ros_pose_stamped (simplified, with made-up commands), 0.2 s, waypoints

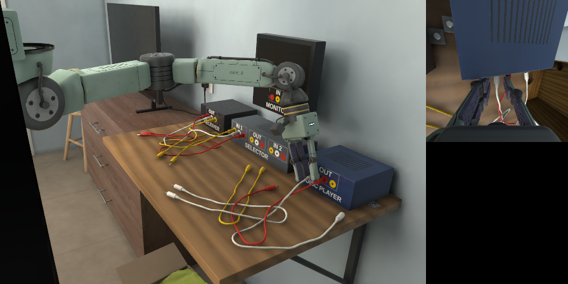R 792 -281 58, 0 -39 -92, -4 -92 39, 27. Base. Camera 148 -783 458, 53 76 -38, 83 -56 2
pose: {position: {x: 0.7917, y: -0.2810, z: 0.0578}, orientation: {x: 0.980, y: -0.019, z: 0.006, w: 0.200}}
gripper: {position: 0.0272}
base: {forward: 0.0000, left: 0.0000, turn_left: 0.000}

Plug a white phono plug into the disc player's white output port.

pose: {position: {x: 0.7886, y: -0.2815, z: 0.0578}, orientation: {x: 0.980, y: -0.019, z: 0.005, w: 0.200}}
gripper: {position: 0.0275}
